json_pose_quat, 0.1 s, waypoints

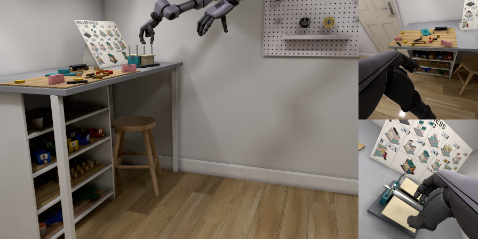R 243 -432 945, 1 -2 -100, 54 -84 2, 41, tips 15 18 125, 23 74 125, 5 74 126, -11 40 66, -27 38 60. L 159 199 1003, -11 -41 -91, -98 21 3, 96, tips 15 12 123, 26 -105 124, 5 -106 125, -16 -106 122, -40 -102 103. Base. Camera 907 1549 998, -39 -89 -24, -92 40 -1
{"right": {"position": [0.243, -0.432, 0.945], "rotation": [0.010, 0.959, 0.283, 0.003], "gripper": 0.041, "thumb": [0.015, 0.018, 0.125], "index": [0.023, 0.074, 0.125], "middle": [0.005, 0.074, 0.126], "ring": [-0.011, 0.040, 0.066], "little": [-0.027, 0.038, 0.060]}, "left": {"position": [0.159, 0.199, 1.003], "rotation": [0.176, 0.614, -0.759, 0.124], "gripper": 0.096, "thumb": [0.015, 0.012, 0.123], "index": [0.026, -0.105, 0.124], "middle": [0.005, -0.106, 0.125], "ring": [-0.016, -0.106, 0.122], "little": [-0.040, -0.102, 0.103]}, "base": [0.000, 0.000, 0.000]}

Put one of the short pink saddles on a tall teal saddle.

{"right": {"position": [0.243, -0.432, 0.956], "rotation": [0.009, 0.960, 0.280, 0.002], "gripper": 0.037, "thumb": [0.015, 0.021, 0.125], "index": [0.023, 0.071, 0.125], "middle": [0.005, 0.073, 0.126]}, "left": {"position": [0.160, 0.200, 1.003]}}
